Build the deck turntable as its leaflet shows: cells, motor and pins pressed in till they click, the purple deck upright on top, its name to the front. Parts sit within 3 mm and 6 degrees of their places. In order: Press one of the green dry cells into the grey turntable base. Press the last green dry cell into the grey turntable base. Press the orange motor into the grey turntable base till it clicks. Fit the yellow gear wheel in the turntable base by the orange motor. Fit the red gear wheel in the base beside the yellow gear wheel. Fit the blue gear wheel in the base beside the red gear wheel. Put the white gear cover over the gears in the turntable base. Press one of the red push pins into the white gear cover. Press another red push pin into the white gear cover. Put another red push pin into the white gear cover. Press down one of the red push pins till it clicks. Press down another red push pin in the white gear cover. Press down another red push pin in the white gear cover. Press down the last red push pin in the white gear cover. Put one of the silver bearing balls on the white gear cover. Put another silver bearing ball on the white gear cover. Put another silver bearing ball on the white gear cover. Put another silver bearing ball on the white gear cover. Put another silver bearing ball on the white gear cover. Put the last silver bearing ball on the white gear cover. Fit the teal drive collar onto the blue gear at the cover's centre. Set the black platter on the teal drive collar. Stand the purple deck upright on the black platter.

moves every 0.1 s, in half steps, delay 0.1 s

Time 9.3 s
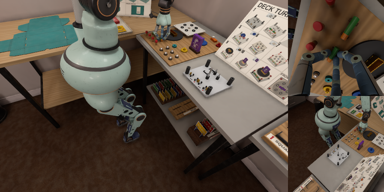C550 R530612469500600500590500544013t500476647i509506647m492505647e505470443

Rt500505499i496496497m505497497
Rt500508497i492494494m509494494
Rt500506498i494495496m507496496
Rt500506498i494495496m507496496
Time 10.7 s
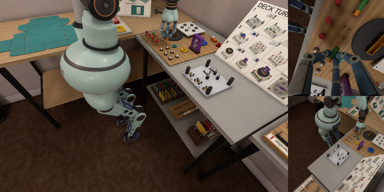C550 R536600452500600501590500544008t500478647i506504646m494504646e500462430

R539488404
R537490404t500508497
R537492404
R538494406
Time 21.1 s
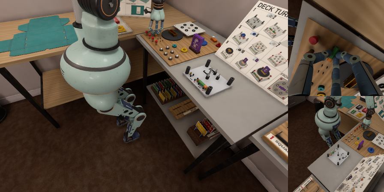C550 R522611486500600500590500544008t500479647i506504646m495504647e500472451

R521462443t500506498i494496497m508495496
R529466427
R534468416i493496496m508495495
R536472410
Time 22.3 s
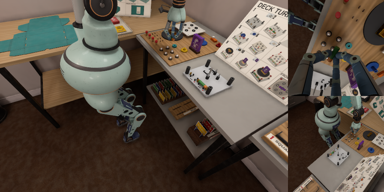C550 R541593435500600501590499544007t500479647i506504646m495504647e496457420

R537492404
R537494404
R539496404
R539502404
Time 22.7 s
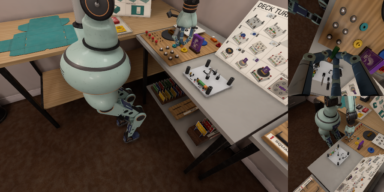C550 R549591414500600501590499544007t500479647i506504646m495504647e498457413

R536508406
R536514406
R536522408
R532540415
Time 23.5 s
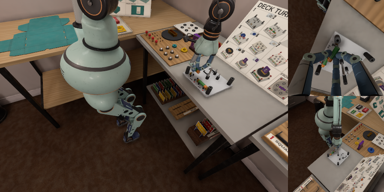C550 R562602378500600501590500544007t500479647i506504646m495504647e516468397

Rt500507497i492495495m509494494
Rt500506498i494496497m508495496
hold
R500502500t500508497i492495495m509494494
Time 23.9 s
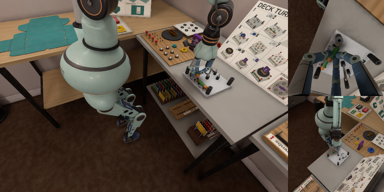C550 R563605377500600501590500544008t500479647i507504646m495504647e518470396

R500508498498500500500t500511495i488493492m514492491
R502514499t500512495i487492492m514491490
R502518499m514491490
R500522500
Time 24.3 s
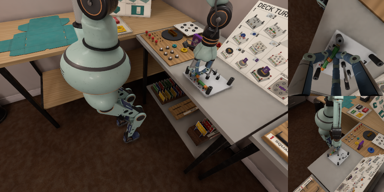C550 R563607377500600500590500544007t500479647i506504646m495503647e519471396

R500522500i487493492
R500520500t500513495i486492491m515491490
R500508500t500514493i484491489m517490488
R500500500t500516493i483490488m518489487
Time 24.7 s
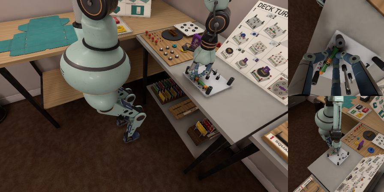C550 R563610377500600500590500544007t500479647i506503646m495503646e521473395

R500500500i482490488m519488486
R500500500t500516493
hold
R500500500t500511495i487493492m514492491
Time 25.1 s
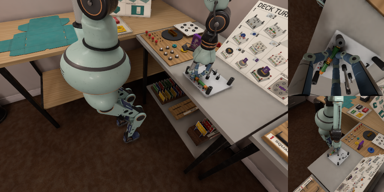C550 R563610377500600500590500544006t500479647i506503646m495503647e521473395

Ri488493492m513492491
Rt500506497i496498496m505497495
Rt500495499i511507500m489506499
Rt500488500i521512501m477512500
Rt500488500i522512501m477512501
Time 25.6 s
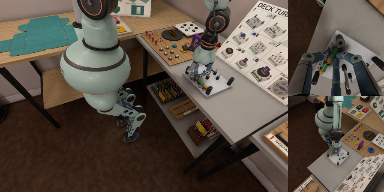C550 R563610377500600500590500544015t500476646i510507645m492506645e521473395

Ri516509501m482510501
Ri507504500m493504500
hold
R500496500
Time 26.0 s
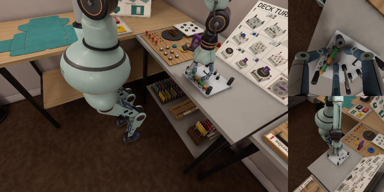C550 R563610377500600500590500544052t500466646i529517646m471517646e521473395

R500478500
R501456502
R506432512
R513420524502498500500
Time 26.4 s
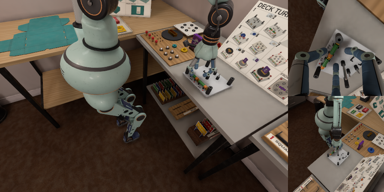C550 R563603377500600500590500544052t500466646i529517646m471517646e518470396

R527432550502494500500
R542450576502490500500
R549468588504490501500
R551478590504490501500
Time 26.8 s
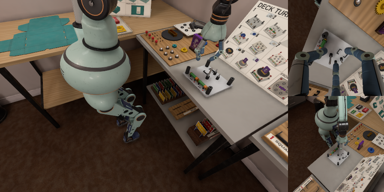C550 R570590390500600501587499548052t500466646i529517646m471517646e511464403

R552486592504488499500
R552492592504488499500
R550496592504490501500
R552500592504490501500
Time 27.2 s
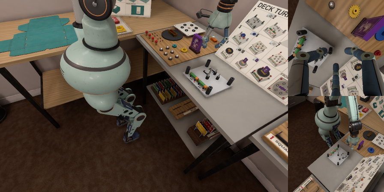C550 R582587410500600503583499556052t500466646i529517646m471517646e514467410

R552502592504488499500
R550504592504488499500
R552508592504490499500
R552512592504490499500
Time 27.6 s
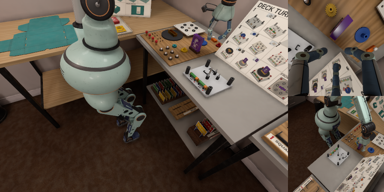C550 R593587431499600505578498562052t500466646i529517646m471517646e522474418

R550516592504490499500
R550520592504490499500
R549526590504488499500
R550532586504490499500
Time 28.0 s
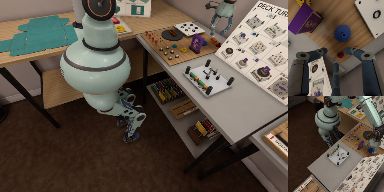C550 R605591451498600507573497568052t500466646i529517646m471517646e530486426

R547542581504490499500
R542550574504490499500
R529552552
R516546526502498499500
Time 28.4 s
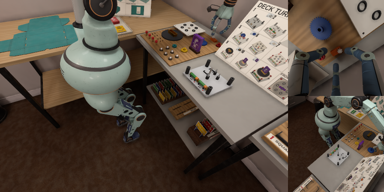C550 R614601468497600508568496573052t500466646i529517646m471517646e538506435

R508526510
R501508502
hold
hold
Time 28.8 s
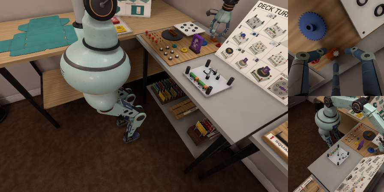C550 R616606470498600509568495574052t500466646i529517646m471517646e540513437

R502514499498500500500t500504500i496498500m504498500
R505530497
R502532499t500504500i496498500m504498500
R500524498500502500500t500504500i496498500m504498500
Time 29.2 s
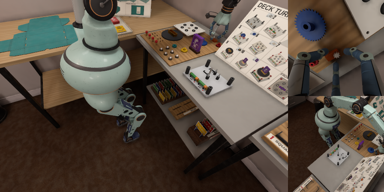C550 R616610470498600508567495574045t500469646i526515646m474515646e541515437

R500514500i496498500m504498500
R500504500t500504500i496497500m504498500
Rt500504500i496497500m504498500
Ri496497500m504498500
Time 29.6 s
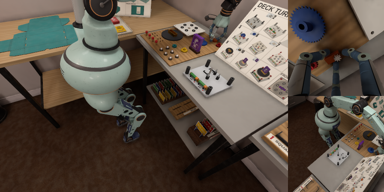C550 R616612470498600508568495573035t500474646i522513646m478513646e541517437

Rt500504500i496498500m504498500
Ri496498500m504498500
Rt500504500i496498500m504497500
Rt500504500i496498500m504497500
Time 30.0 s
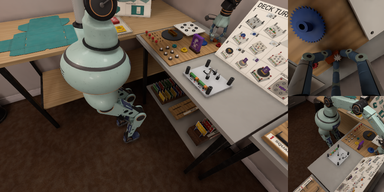C550 R616612470498600508568495573026t500478646i518510647m482511647e541517437

Rt500501500i497498499m503498499
Rt500507497i489494494m511494494
Rt500513493i482490489m518489489
Rt500515492i481489488m519488488
R500496500i485492491m517488489
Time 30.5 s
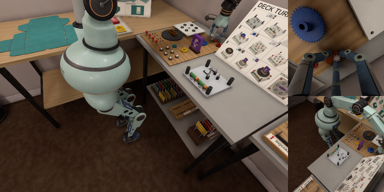C550 R616612470498600508568495573019t500480646i513507645m486510646e541517437

R500478500i489494494m515486490
R497456495500502500500i490495495m515485490
R491432475500512500500
R484420455500522498500m514484490
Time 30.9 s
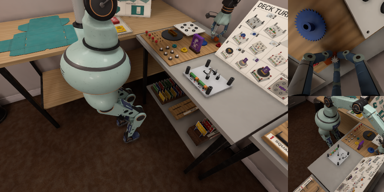C550 R616607469498600508569495573016t500481645i510505643m487511645e541513437

R479428442500528498500
R474446434500532498500
R475460432502534499500t500514493i491496495m514483489
R474470434500534498500
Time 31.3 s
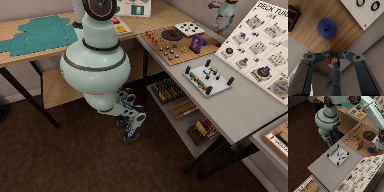C550 R611592458502600509582493557016t500481645i510505643m487510645e534494430

R475476432500534498500
R475482432500534498500
R475486432500534498500t500515493i492496496m514482489
R474490434499534498500
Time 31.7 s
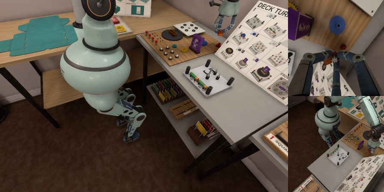C550 R606587443507599509594490534016t500481645i510505643m486510645e527481423

R474494434499534498500
R475496432499534498500
R475500432499534498500i493497496m514481488
R474504434499534498500
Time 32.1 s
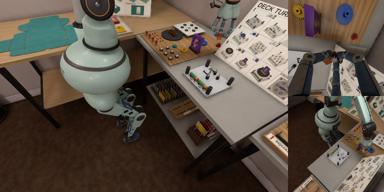C550 R600585428511599507599488508016t500480645i510505643m486509645e521474417

R474508434499534498500
R475510432499534498500t500513494i497500499m511483490
R477516433499534498500t499510495i501501501m509486493
R477520433499534498500t499511495
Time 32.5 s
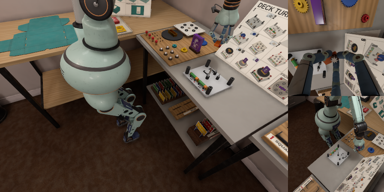C550 R595587413515599503597486483016t500480646i510505643m485509645e518470412

R475528432499534498500t499512494m510486492
R474538434497534497500t499513494
R476554437496532499500
R478568444498530500500t499514493i497499499m512485491
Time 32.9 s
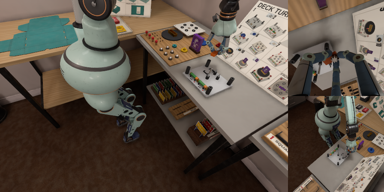C550 R589593398517598498589483458017t500480645i511506644m485509645e517469407

R486566462498520500500t499516492i495497498m513483489
R493552484498508500500t499517492i494496497m515482488
R497530495t499515493i498499499m512483490
Rt499511495i502501501m510486493
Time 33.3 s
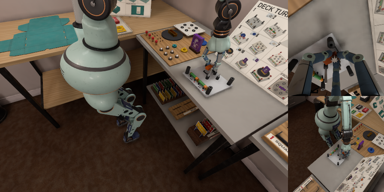C550 R586606390517598494582483445016t500480645i510506644m485509645e524475404

Rt499512495m510486492
Rt499513494i501500500
Rt500510496i494497496m508490495
R506500501t500508497i496498497m506492496
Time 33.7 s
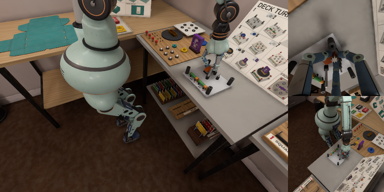C550 R586608390517598494582482445018t500480646i511506645m485509646e524476404

R510500500501498502500i499500499m506491496
R508508500t500510496i498499499m508489495
R502514499t499512494i495497497m510488493
R499510498
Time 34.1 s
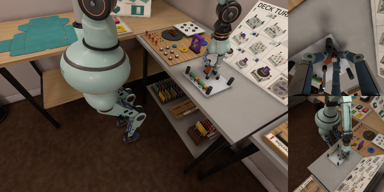C550 R587608390516599495582484446017t500480646i510506644m485509646e525477404

R495506497500500502500t499513494i495497497
R496508499496500509500t499514493i493496496m511486492
R501510502492502517500t499516492i490495494m511485491
R503508505495502513500i489494494m512484491
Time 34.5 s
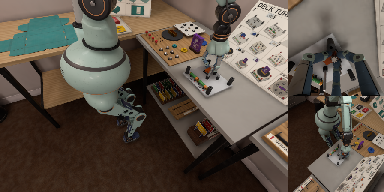C550 R586609390514599493583485446016t500480646i511505643m487509644e526478404

R501508506503500507500m511484491
R500504500515500508500
R503506497522500511500
R503506497517500508500
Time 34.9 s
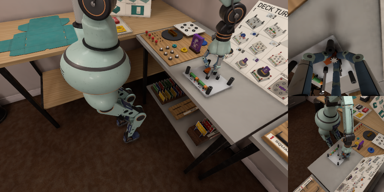C550 R587610390506600495583493445015t500480645i509505643m486509645e528480404

R503506497
Ri491497495
R502508499
hold
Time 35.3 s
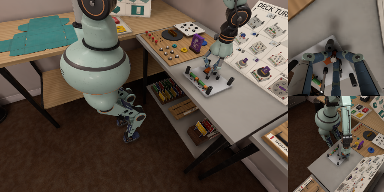C550 R587610390503600501583498445015t500479646i510503643m487508644e529482401

Rm510484492
R502506499
R502500500502500500500
R500494500500500498500
R500490500496500493500t500519490i492497496m510483491
R500490500493500486500
R500492502492500484500t500514493i497497498m510486492
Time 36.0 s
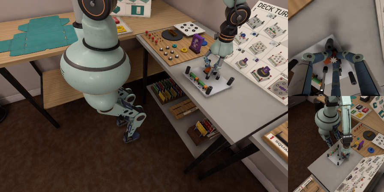C550 R587609390505600500583495445016t500479645i509504643m485508645e528480402

R500494500491500486500
R500496500496500491500t500515493
Rt499513494i500498500m509489494
hold
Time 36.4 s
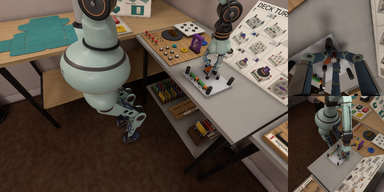C550 R587607390515599495582484446016t500480645i509505643m484508645e525477404

hold
hold
hold
R500502498
hold
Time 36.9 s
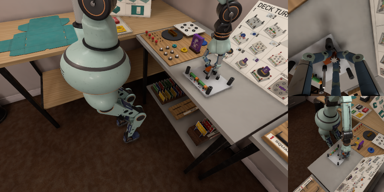C550 R587607390516599495582484446017t500480645i510505644m485508645e525477404

hold
hold
R502482500
R508468502500500502500
R528476511501500506500t499514494i498497498m510488493
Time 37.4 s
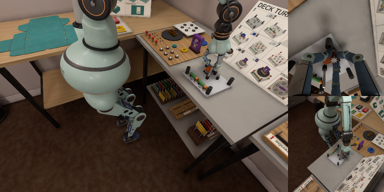C550 R587606390516599495582484445017t500480645i510505644m485508645e524476404

R553496521505500514500t499513494i499497499m509488494
R570520527506500518500
R572538527506500518500i499498499
R555540521505502515500
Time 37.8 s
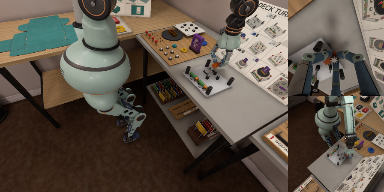C550 R597605393507600497583493445017t500480645i510505644m485509646e530482404

R534534514504502509500
R515518508i498498499
R503506503t499513494
R500500500t499513494
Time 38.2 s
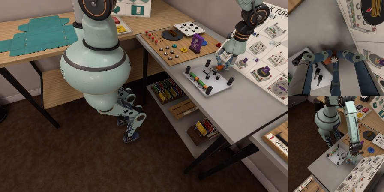C550 R605612397498600500583501444017t500480645i510505644m485509646e539495404

Rt499513494
hold
R498506500499500498500
R498510500
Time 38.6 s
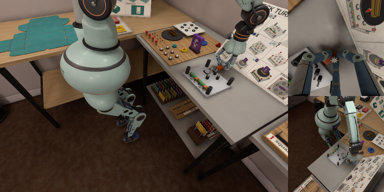C550 R605612397499600500583501444017t500480645i510505644m485509646e538495404

R498508500498500500500
R500506500
R500506500
hold
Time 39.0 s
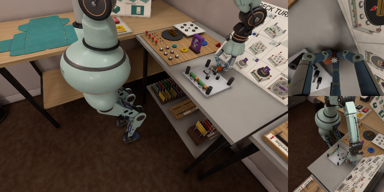C550 R605614397500600499583499444017t500480645i510505644m485509646e539495405

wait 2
Rt500506497i499499499m505493497
Rt500501500i499500500m501500500
Rt500498500i502501500m498501500
Rt500496500i504502500m496502500
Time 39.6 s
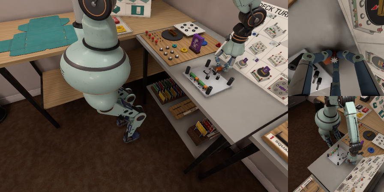C550 R605614397500600499583499444017t500480645i510505644m484509646e539495405

Rt500489500i514508501m489505500
Rt500486501i516510502m487506500
Rt500493501i513508502m491505500
hold
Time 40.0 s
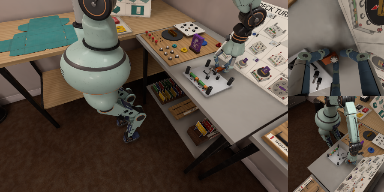C550 R605614397500600499583499444040t500469646i521511645m475514646e539495405

Ri503503501
Ri502502501
R500490500
R500472500
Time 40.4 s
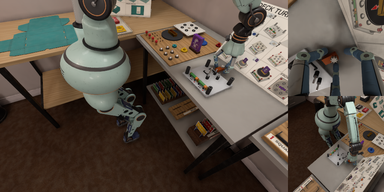C550 R605614397500600499583499444050t500467646i528516646m471517646e539495405

R496464499500500498500
R493468496504502493500t500499500
R491482494507504489500
R491494494507504489500
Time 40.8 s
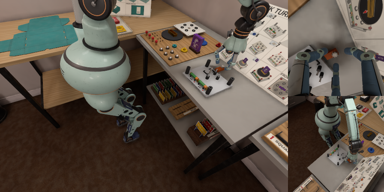C550 R604608396503600500583498444051t500467646i529517647m471517646e536490405

R493502496504504493500
hold
hold
hold
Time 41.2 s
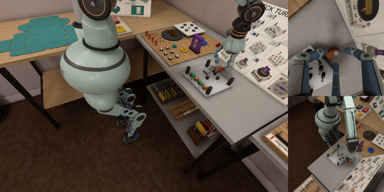C550 R603607396508600503581495441051t500466646i529517647m471517646e534487403

R500514500500496500500t500512500i490494500m510495500
R500530502500494500500
R500532502t500512500i489494500m510494500
R500524500t500501500i498499499m502498500
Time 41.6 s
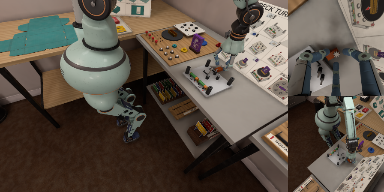C550 R603611396508600503582495443036t500475647i522513647m477514646e535489403

R500512500t500505498i493496497m506496498
R500504500t500511495i486492493m513492494
Rt500517492i480488489m520489489
Rt500513494i485491492m516491491
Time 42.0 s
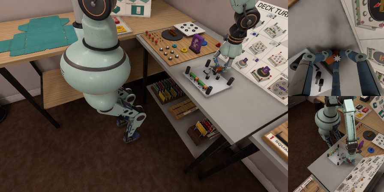C550 R603614396508600503582495444022t500481646i515509645m483510646e536491403

hold
Rm515490491
Rt500513494
Ri485491492m516490491
Rt500514494
Rm516489491
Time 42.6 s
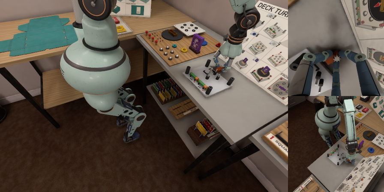C550 R603614396508600503582495444020t500481645i514508645m484510645e536491403

Ri484491491m517489490
hold
R500496500
R498480500
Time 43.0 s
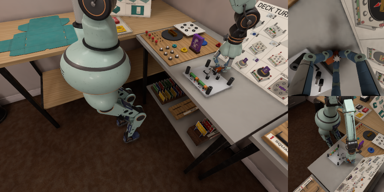C550 R603614396508600503582495444020t500482646i514508645m484510645e536491403

R491462496498500500500
R468448488495500497500
R445444479492500492500
R430466473488500489500
